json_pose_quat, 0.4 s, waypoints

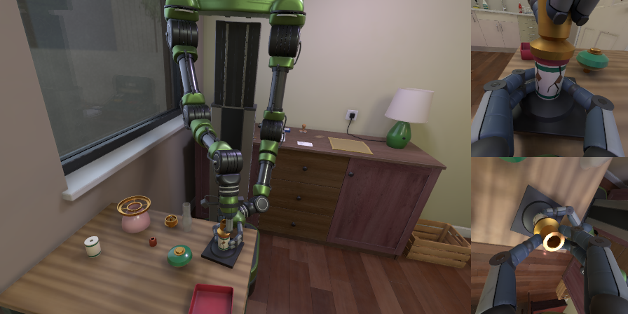R 555 85 887, -25 -10 -96, -89 -36 27, 24, tips 0 -19 144, 12 22 147, -12 22 147. L 547 83 801, 97 -18 -16, -18 -98 -1, 33, tips 0 24 144, 12 -26 146, -12 -25 146. Base. Camera 1175 179 1420, -91 -11 -41, -14 99 6
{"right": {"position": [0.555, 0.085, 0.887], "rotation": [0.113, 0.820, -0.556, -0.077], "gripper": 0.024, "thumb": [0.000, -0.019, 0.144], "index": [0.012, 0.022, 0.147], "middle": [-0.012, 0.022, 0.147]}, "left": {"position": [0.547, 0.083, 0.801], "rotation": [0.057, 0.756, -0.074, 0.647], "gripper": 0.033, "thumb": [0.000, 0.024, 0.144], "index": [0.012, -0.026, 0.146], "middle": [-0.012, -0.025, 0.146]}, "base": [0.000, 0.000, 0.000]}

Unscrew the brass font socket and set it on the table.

{"right": {"position": [0.556, 0.082, 0.885], "rotation": [0.092, 0.628, -0.764, -0.111], "gripper": 0.037, "thumb": [0.000, -0.028, 0.144], "index": [0.012, 0.030, 0.147], "middle": [-0.012, 0.030, 0.147]}, "left": {"position": [0.545, 0.084, 0.793], "rotation": [0.057, 0.763, -0.072, 0.640], "gripper": 0.018, "thumb": [0.000, 0.002, 0.135], "index": [0.012, -0.005, 0.140], "middle": [-0.012, -0.005, 0.139]}}
